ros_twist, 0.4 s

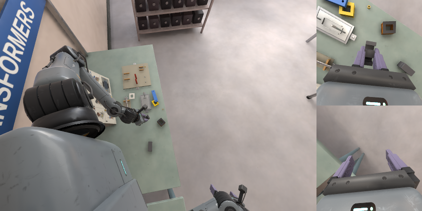R 398 -280 142, 18 15 -97, 68 -73 1, 94. L 209 296 87, 39 0 -92, 1 -100 0, 26. Base. Head 62 69. Camera 186 49 924, 17 32 -93, 88 -47 0

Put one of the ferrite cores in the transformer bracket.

right_twist: {linear: {x: 0.000, y: 0.000, z: 0.000}, angular: {x: 0.00, y: 0.00, z: 0.00}}
right_gripper: {position: 0.094}
left_twist: {linear: {x: 0.067, y: 0.137, z: 0.125}, angular: {x: 0.00, y: 0.01, z: 1.19}}
left_gripper: {position: 0.017}
cmd_vel: {linear: {x: 0.000, y: 0.000}, angular: {z: 0.000}}
head: {pan: 0.00, tilt: 0.00}
